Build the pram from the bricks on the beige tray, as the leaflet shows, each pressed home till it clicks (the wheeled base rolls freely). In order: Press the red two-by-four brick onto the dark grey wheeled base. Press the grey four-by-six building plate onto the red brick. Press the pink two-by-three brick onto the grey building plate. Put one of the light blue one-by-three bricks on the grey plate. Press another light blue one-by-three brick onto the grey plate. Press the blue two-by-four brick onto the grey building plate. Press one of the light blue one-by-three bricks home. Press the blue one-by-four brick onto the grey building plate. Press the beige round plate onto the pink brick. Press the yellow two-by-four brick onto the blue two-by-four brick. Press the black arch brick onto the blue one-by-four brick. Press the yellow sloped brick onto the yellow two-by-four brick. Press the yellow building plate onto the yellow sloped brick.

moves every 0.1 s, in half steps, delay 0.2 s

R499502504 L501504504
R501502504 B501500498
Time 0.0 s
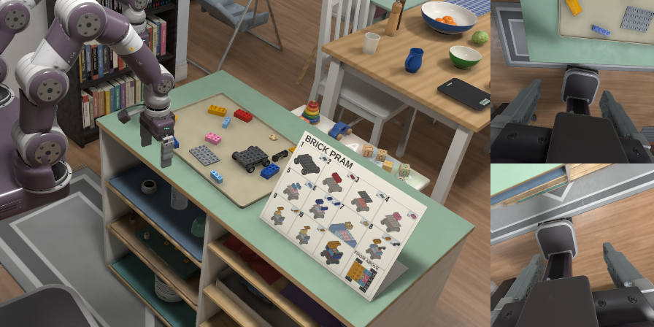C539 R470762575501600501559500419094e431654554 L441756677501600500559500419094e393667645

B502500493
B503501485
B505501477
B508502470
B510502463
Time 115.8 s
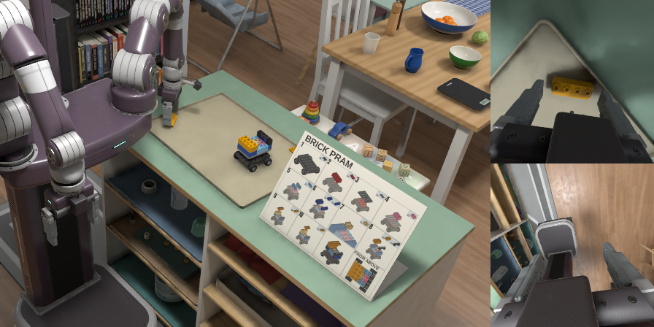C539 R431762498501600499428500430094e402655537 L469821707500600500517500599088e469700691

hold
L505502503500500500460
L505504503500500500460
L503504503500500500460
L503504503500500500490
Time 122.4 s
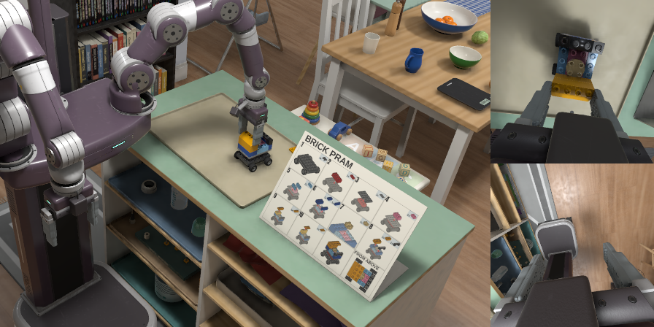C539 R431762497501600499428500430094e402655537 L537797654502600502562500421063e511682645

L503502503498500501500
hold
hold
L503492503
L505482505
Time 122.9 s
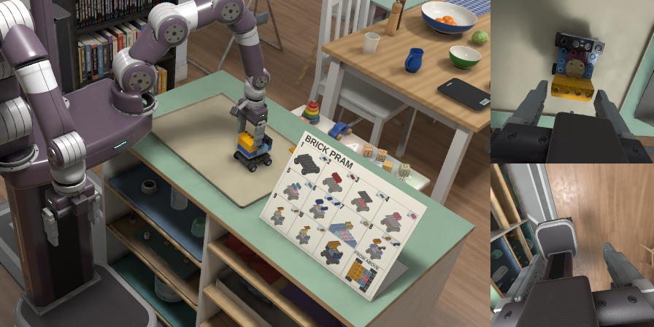C539 R431762497501600499429500430094e402655537 L537797654502600501562500421076e511682645

L513472509
L524470514500502500512
L550482524501504498500
L575504534503504497500
L590526542503506497500
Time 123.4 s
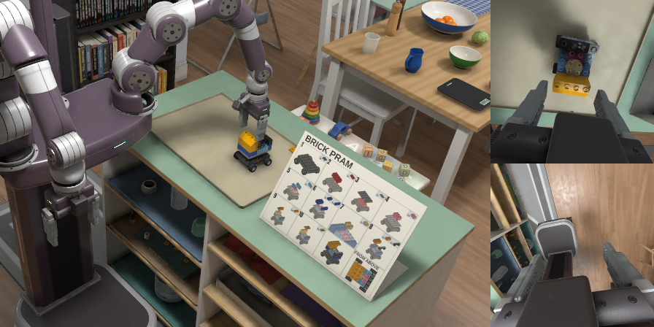C539 R431762497501600499428500430094e402655537 L540791655502600501561500421087e509679644

L597538545503506495500
L597552545503506495500
L592562544505506495500
L590570542504506493500
L588572541504506493500
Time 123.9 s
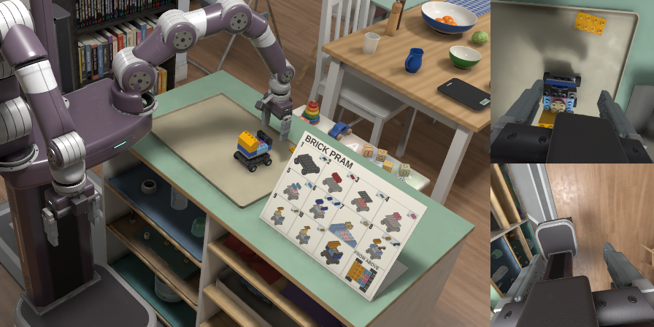C539 R431762497501600499429500430094e402655537 L562798666504600503557500418088e521698649

L578572537505504495500
L564566530505502495500
L545550521503502495500
L526534514
L515520510
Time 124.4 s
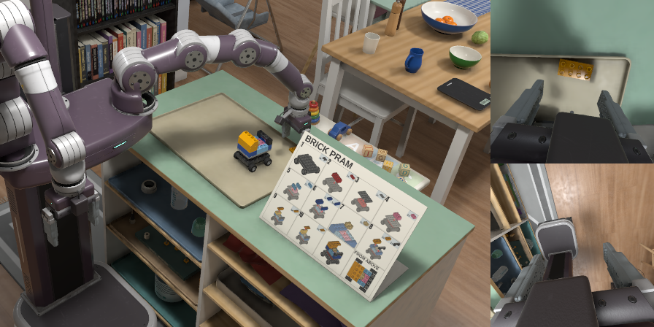C539 R431762497501600499429500430094e402655537 L579814674508600506554501416088e526723651

hold
hold
hold
hold
hold
hold
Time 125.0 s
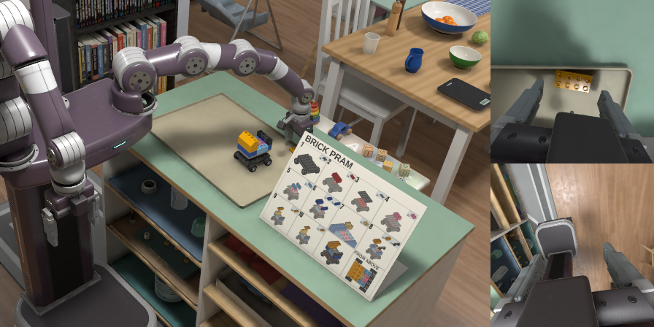C539 R431762497501600499428500430094e402655537 L581817674509599506553500415088e526726652

L508504506
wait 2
L510506506
hold
L510512508
L512520507
L512530507
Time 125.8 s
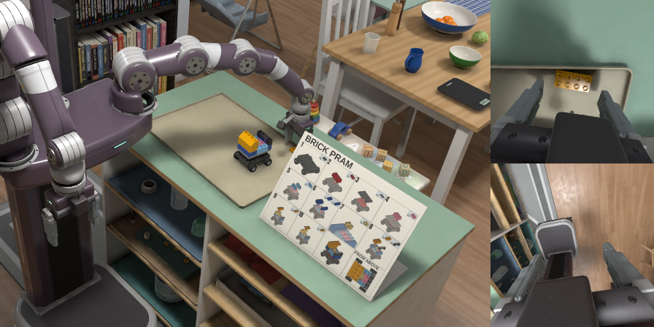C539 R431762497501600499428500430094e402655537 L581817675509599506553500415088e526726652

L512536507
L513532509
L513524509
L512514507
hold
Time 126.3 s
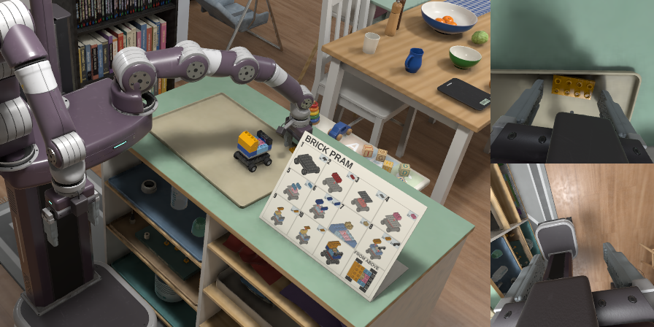C539 R431762497501600499428500430094e402655537 L581823675509599506553500415088e526733652

hold
L510508508500500500460
L510508508500500500460
L510506508500500500460
L512506507500500500490
L512506507500500500490
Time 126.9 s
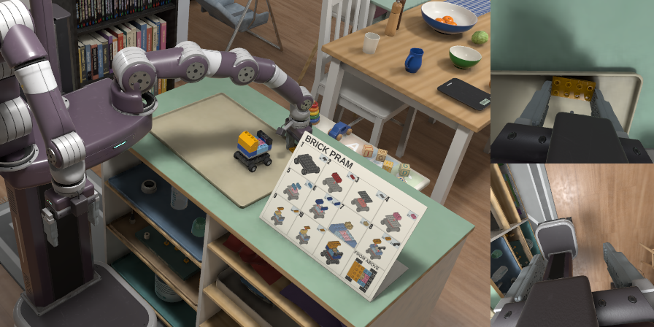C539 R431762497501600499428500430094e402655537 L581824675509599506553500415063e526733651

L510506506500500500490
L510506506
hold
hold
L510496508
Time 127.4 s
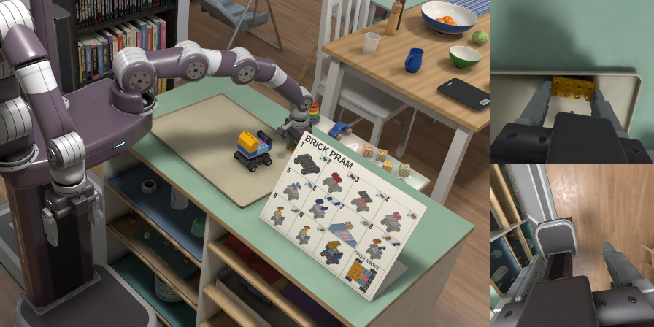C539 R431762497501600499428500430094e402655537 L581824675510599507553500415063e526732651

L505482505
L491460498501498502500
L475444490499496502500
L454428483499496502500
L437424475499496504500
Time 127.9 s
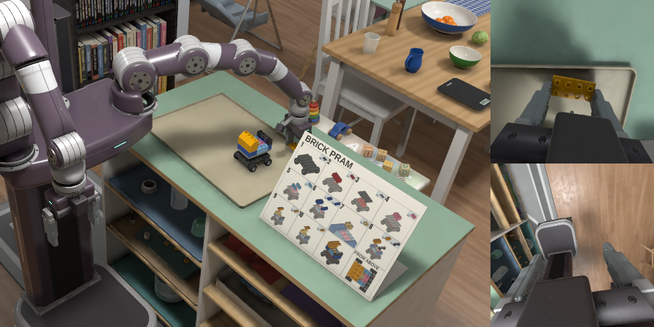C539 R431762497501600499428500430094e402655537 L578815673510599507554501416063e526720651

L430422471499496504500
L428426472499496504500
L421436469497494505500
L416450465497494505500
L412464464499494504500
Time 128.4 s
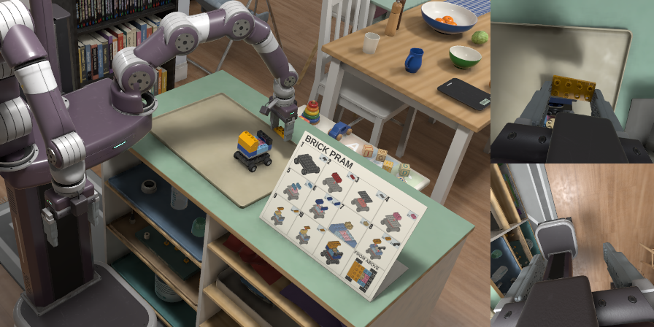C539 R431762497501600499428500430094e402655537 L559796665509599508558501418063e517690647

L414476465499494504500
L431494473499494504500
L454508481
L477516492
L494516500
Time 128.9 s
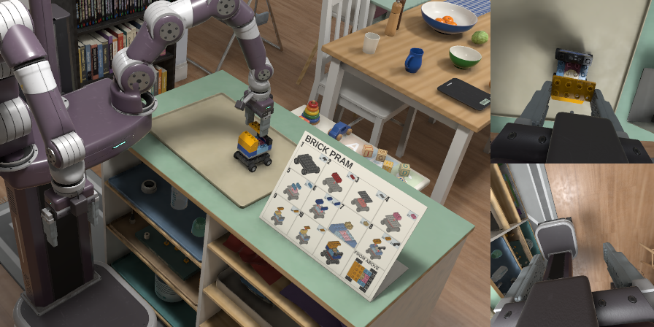C539 R431762497501600499428500430094e402655537 L540790656507599508562502421063e508677642

hold
hold
hold
hold
L503504505
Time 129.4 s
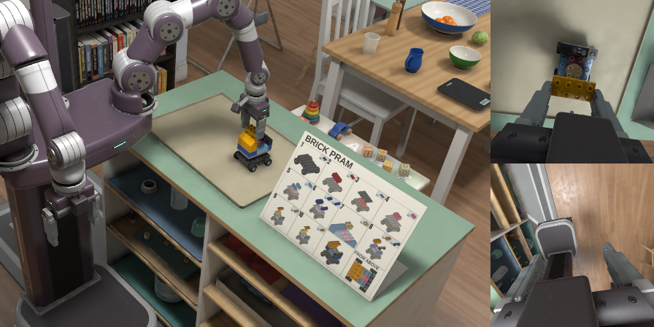C539 R431762497501600499428500430094e402655537 L539792655506600508562502421063e508678642

L503506505
L501510504
L501512502502500499500
L501512502
hold
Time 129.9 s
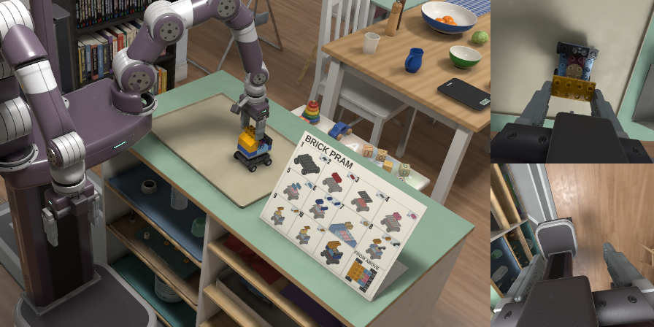C539 R431762497501600499428500430094e402655537 L538794655506599508561503421063e508679642

hold
L503502505
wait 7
L503500505500498500500
hold
hold
hold
hold
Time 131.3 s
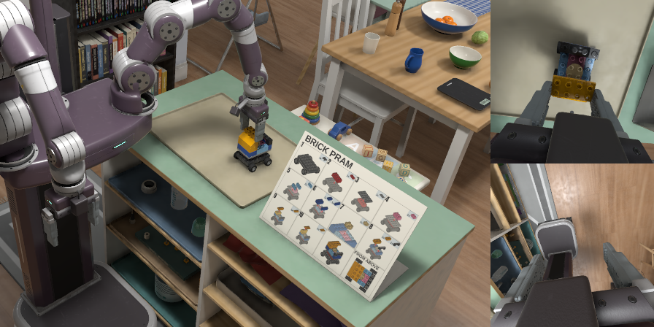C539 R431762497501600499428500430094e402655537 L538794655507599509562503422063e509679642

hold
hold
hold
hold
L501504504500502500500
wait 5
L505502505
L505508505
L503512505
L503514505
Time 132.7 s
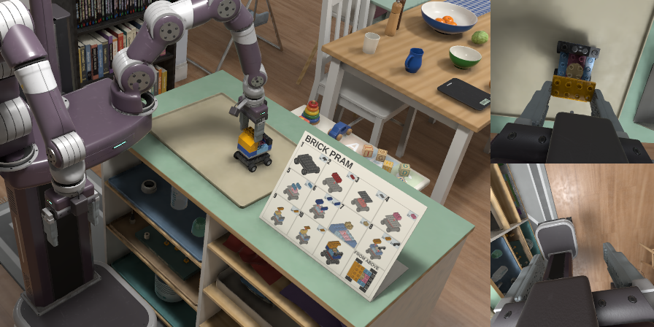C539 R431762497501600499428500430094e402655537 L538794655507599509562503421063e509679642

L503518505
L503520505
L503518505
hold
hold
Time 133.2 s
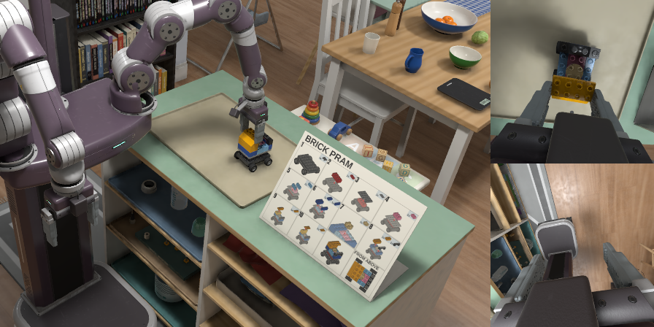C539 R431762497501600499428500430094e402655537 L538796655508599509562502421063e510680642

L501510504
L501504504498500501513
L503502505
L503500505
hold
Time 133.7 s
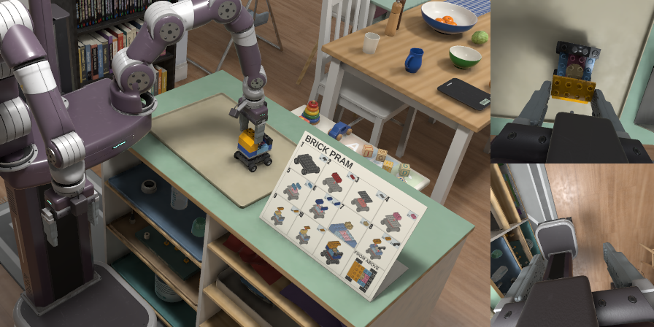C539 R431762497501600499429500430094e402655537 L538796655507599509562502421076e509680643

L501498504
L503490503
L503476505
L503458505
L503444505
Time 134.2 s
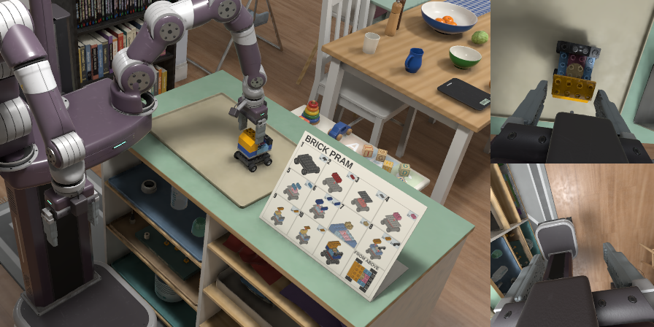C539 R431762497501600499428500430094e402655537 L538794655507599508562502421076e508678642

L503438503
L503440503
L503454503
L503470503
L503486505
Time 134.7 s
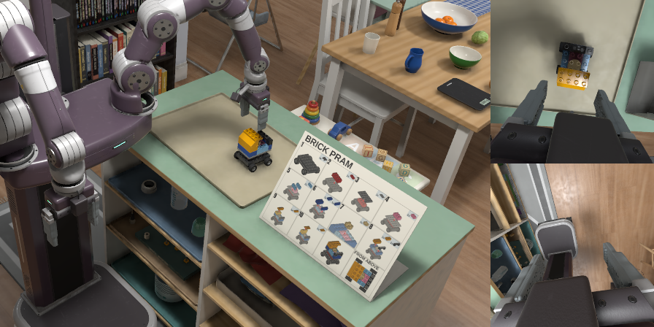C539 R431762497501600499428500430094e402655537 L538779655508599509562502421076e500668639

hold
hold
hold
hold
hold
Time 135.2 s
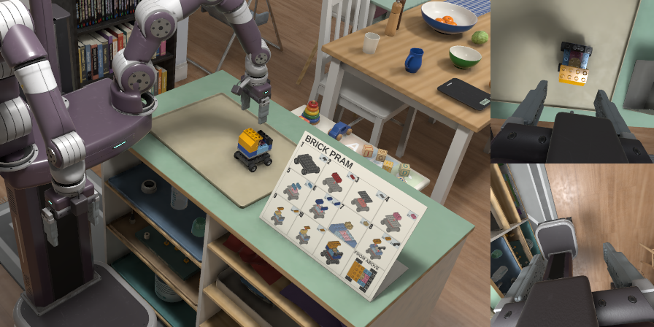C539 R431762497501600499429500430094e402655537 L538776655507599508562502421076e499667639

hold
hold
hold
hold
hold
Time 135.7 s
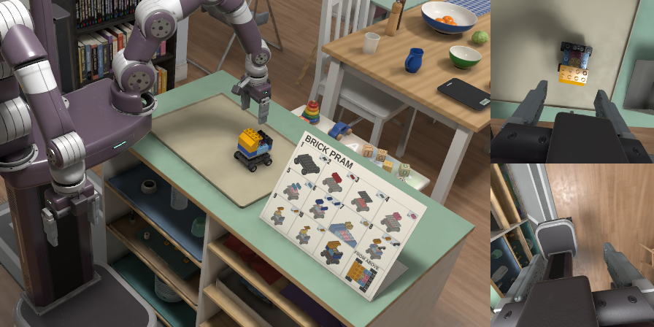C539 R431762497501600499428500430094e402655537 L538776655507599508562502421076e499667639

hold
hold
hold
hold
hold
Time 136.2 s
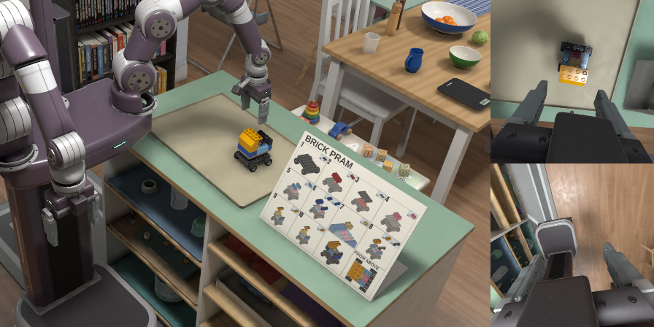C539 R431762497501600499428500430094e402655537 L538776655507599508562502421076e499667639

done
